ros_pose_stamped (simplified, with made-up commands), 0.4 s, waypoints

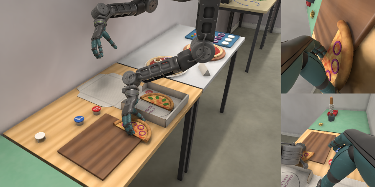R 283 -123 276, -20 54 -82, 93 36 2, 96, tips 15 -12 123, 21 106 124, 4 106 125, -13 107 122. L 340 192 25, -17 55 -81, -94 -33 -3, 96, tips 15 10 123, 19 -103 123, 4 -103 125, -12 -104 121. Base. Camera 870 926 811, -50 -66 -55, -80 60 0
right_pose: {position: {x: 0.2829, y: -0.1229, z: 0.2758}, orientation: {x: -0.536, y: -0.788, z: -0.178, w: 0.245}}
right_gripper: {position: 0.0960}
right_thumb: {thumb_x: 0.0149, thumb_y: -0.0120, thumb_z: 0.1231}
right_index: {index_x: 0.0211, index_y: 0.1057, index_z: 0.1242}
right_middle: {middle_x: 0.0039, middle_y: 0.1063, middle_z: 0.1253}
right_ring: {ring_x: -0.0126, ring_y: 0.1067, ring_z: 0.1216}
left_pose: {position: {x: 0.3396, y: 0.1919, z: 0.0253}, orientation: {x: -0.780, y: 0.546, z: 0.241, w: 0.186}}
left_gripper: {position: 0.0960}
left_thumb: {thumb_x: 0.0148, thumb_y: 0.0104, thumb_z: 0.1231}
left_index: {index_x: 0.0194, index_y: -0.1031, index_z: 0.1234}
left_middle: {middle_x: 0.0040, middle_y: -0.1030, middle_z: 0.1248}
left_ring: {ring_x: -0.0123, ring_y: -0.1038, ring_z: 0.1209}
base: {forward: 0.0000, left: 0.0000, turn_left: 0.000}

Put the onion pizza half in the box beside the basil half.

right_pose: {position: {x: 0.2822, y: -0.1231, z: 0.2756}, orientation: {x: -0.536, y: -0.788, z: -0.177, w: 0.245}}
left_pose: {position: {x: 0.3370, y: 0.1924, z: 0.0231}, orientation: {x: -0.779, y: 0.547, z: 0.244, w: 0.183}}
left_thumb: {thumb_x: 0.0149, thumb_y: 0.0169, thumb_z: 0.1202}
left_index: {index_x: 0.0212, index_y: -0.1075, index_z: 0.1232}
left_middle: {middle_x: 0.0039, middle_y: -0.0846, middle_z: 0.1260}
left_ring: {ring_x: -0.0123, ring_y: -0.0842, ring_z: 0.1214}
base: {forward: -0.0001, left: 0.0000, turn_left: 0.000}
